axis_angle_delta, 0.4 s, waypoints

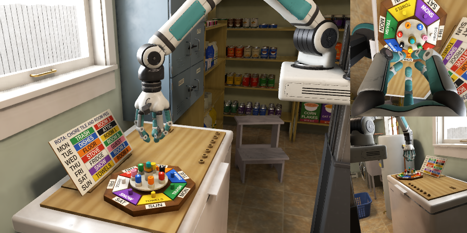R 533 388 192, 1 1 -100, 76 -65 0, 30, tips 0 -23 146, 22 -7 147, 14 19 146, -14 19 146, -22 -7 146. Base. Camera 162 1226 568, 31 -89 -32, -94 -33 -1

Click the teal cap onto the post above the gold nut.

position: -1.7 -9.0 2.4; rotation: -0.63 0.77 -0.07 0.3; gripper: 3.1; index: 0.0 0.0 0.0; middle: 0.1 0.1 0.0; ring: -0.1 0.1 0.0; little: 0.0 0.0 0.0
